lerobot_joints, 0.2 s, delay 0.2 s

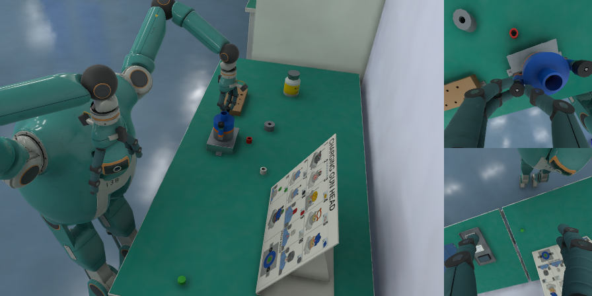R joints -6 147 55 101 -34 95 140, 322 -187 395, 0 0 -100, 0 100 0, 126, tips 0 -75 146, 12 74 147, -12 74 147. L joints 60 132 -67 121 114 -65 89, 263 514 139, 0 1 -100, -11 -99 0, 15, tips 0 17 146, 12 -15 147, -12 -15 146. Torso joints 465. Base. Camera 867 -711 1067, -35 69 -64, 88 47 3
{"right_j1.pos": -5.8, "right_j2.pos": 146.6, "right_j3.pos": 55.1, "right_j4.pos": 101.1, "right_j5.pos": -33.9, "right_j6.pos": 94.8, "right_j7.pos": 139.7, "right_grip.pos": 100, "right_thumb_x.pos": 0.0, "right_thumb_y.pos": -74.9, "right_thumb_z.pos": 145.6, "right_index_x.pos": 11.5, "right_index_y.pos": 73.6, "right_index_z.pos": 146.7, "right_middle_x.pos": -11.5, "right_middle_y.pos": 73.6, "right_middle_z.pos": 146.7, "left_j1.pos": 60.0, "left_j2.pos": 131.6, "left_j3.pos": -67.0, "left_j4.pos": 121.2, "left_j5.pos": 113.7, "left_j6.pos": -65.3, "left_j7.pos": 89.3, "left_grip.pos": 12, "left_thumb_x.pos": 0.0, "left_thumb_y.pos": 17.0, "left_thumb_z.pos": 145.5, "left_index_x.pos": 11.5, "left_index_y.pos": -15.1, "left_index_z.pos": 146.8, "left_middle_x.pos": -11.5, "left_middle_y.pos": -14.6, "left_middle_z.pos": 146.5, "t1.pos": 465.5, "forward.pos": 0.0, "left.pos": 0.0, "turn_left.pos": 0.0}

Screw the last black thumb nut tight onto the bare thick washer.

{"right_j1.pos": -5.9, "right_j2.pos": 146.7, "right_j3.pos": 55.1, "right_j4.pos": 101.1, "right_j5.pos": -33.8, "right_j6.pos": 94.8, "right_j7.pos": 139.7, "right_grip.pos": 100, "right_thumb_x.pos": 0.0, "right_thumb_y.pos": -74.9, "right_thumb_z.pos": 145.6, "right_index_x.pos": 11.5, "right_index_y.pos": 73.6, "right_index_z.pos": 146.8, "right_middle_x.pos": -11.5, "right_middle_y.pos": 73.6, "right_middle_z.pos": 146.8, "left_j1.pos": 60.9, "left_j2.pos": 131.3, "left_j3.pos": -67.5, "left_j4.pos": 121.0, "left_j5.pos": 113.4, "left_j6.pos": -65.9, "left_j7.pos": 78.8, "left_grip.pos": 0, "left_thumb_x.pos": 0.0, "left_thumb_y.pos": -16.6, "left_thumb_z.pos": 125.8, "left_index_x.pos": 11.5, "left_index_y.pos": 10.6, "left_index_z.pos": 134.1, "left_middle_x.pos": -11.5, "left_middle_y.pos": 9.8, "left_middle_z.pos": 134.8, "t1.pos": 465.6, "forward.pos": 0.0, "left.pos": 0.0, "turn_left.pos": 0.0}
